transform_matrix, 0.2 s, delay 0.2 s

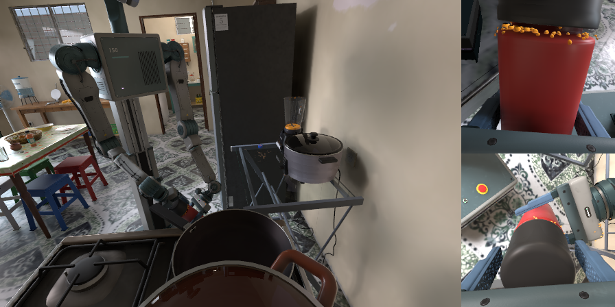R 384 -68 756, 2 52 -85, 53 72 45, 91. L 382 -23 655, -23 -77 -59, -97 21 10, 74. Camera 1173 -497 1422, -63 65 -42, 74 67 -6
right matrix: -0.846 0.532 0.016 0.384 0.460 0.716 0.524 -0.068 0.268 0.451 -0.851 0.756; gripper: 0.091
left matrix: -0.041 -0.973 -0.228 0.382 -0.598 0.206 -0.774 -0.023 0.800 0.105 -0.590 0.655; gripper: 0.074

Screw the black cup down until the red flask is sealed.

right matrix: -0.866 0.500 0.014 0.383 0.433 0.733 0.525 -0.068 0.252 0.460 -0.851 0.755; gripper: 0.051
left matrix: -0.041 -0.973 -0.228 0.382 -0.599 0.206 -0.774 -0.023 0.800 0.105 -0.591 0.656; gripper: 0.064
